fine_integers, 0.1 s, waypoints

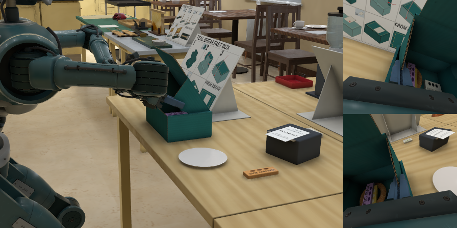R 509 -106 122, 90 -5 -44, -8 -100 -5, 3. L 511 93 116, 90 4 -43, 7 -100 6, 3. Base. Camera -20 -1419 543, 34 89 -31, 93 -36 0
50858,-10634,12192,26600,-1533,16638,255,51063,9292,11633,26439,1498,16626,261,0,0,0

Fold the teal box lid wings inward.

50637,-10790,11514,26213,-1433,17152,409,50858,9534,10984,26088,1391,17157,405,14,6,4
